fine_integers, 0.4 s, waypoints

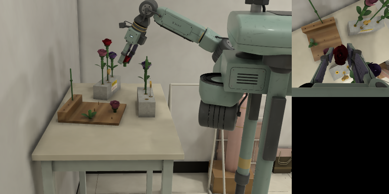R 620 -399 233, 44 -11 -89, -24 -97 0, 37. Base. Camera 306 953 531, 15 -93 -32, -99 -16 2
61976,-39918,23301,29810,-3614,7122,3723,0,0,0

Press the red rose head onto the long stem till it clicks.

60554,-40244,30030,30459,-922,7206,3194,-8,-16,0
